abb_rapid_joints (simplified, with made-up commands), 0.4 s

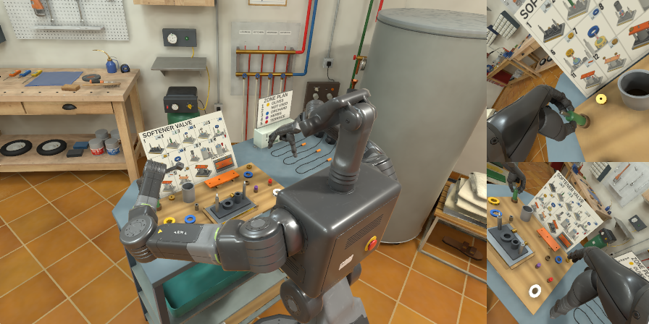R joints 52 54 -27 125 64 -96 32, 423 -236 248, 0 0 -100, 95 31 0, 96, tips 15 -12 123, 23 106 124, 6 106 125, -10 40 66, -21 39 59. L joints 68 38 -69 73 51 -59 35, 639 248 85, 0 1 -100, -100 4 0, 15, tips 15 -30 124, 24 -61 125, 6 -58 125, -10 -40 65, -21 -39 58. Torso joints 346. Base. Camera -308 538 908, 65 -51 -57, -60 -80 3
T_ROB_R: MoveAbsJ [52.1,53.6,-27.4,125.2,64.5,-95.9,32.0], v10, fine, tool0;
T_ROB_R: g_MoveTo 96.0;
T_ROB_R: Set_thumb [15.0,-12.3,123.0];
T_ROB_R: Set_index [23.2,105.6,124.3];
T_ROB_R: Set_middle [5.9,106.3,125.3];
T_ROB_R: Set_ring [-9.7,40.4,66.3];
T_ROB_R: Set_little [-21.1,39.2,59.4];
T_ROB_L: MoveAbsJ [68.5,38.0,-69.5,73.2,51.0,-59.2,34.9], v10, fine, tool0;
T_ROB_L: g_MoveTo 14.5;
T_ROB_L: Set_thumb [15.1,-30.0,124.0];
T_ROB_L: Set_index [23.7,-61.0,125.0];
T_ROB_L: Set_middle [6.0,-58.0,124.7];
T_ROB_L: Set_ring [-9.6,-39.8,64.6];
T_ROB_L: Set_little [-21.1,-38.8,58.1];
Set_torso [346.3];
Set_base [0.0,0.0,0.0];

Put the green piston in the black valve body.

T_ROB_R: Set_thumb [14.9,-12.0,123.1];
T_ROB_R: Set_index [23.1,105.6,124.2];
T_ROB_R: Set_middle [6.0,106.3,125.3];
T_ROB_R: Set_ring [-9.8,40.5,66.1];
T_ROB_R: Set_little [-21.5,39.3,59.6];
T_ROB_L: MoveAbsJ [72.4,39.2,-67.6,81.7,52.8,-67.7,36.7], v200, fine, tool0;
T_ROB_L: g_MoveTo 0.0;
T_ROB_L: Set_thumb [17.1,-52.2,116.0];
T_ROB_L: Set_index [21.8,-48.5,120.7];
T_ROB_L: Set_middle [5.7,-47.4,119.2];
T_ROB_L: Set_ring [-9.6,-39.8,60.7];
T_ROB_L: Set_little [-20.2,-39.3,55.2];
Set_base [0.1,0.1,0.0];
